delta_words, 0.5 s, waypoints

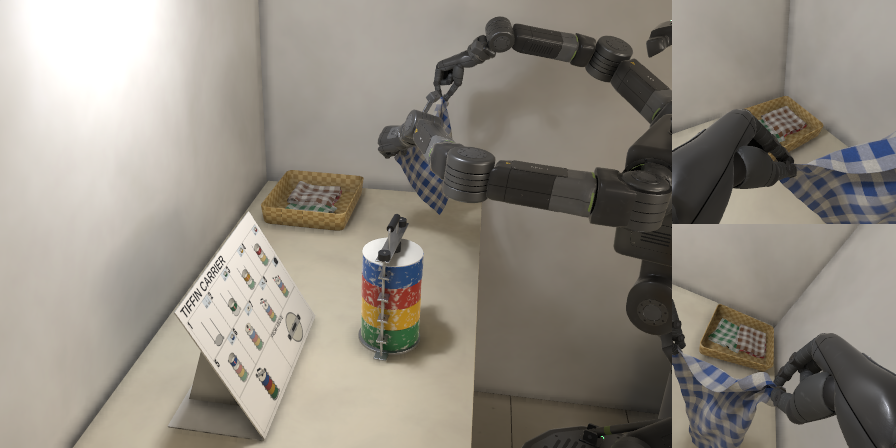R 296 561 1938, -16 99 3, -85 -15 50, 0, tips 16 39 123, 20 53 124, 6 45 63, -11 43 56, -22 42 51. L 173 676 1819, 27 75 60, 86 10 -50, 0, tips 15 -41 126, 17 -53 126, 6 -45 62, -11 -43 56, -22 -42 51. Base. Camera 954, 0 44 90, 100 0 0

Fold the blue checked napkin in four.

R right 1 down 30 away 9 tipnear 2 cw 7t501516493i499484493m500500500r500500500l500500501 L left 21 up 15 near 3 tipnear 9 cw 9 tipleft 10t503473489i504526488m500500500r500500500l501500500 B500500500
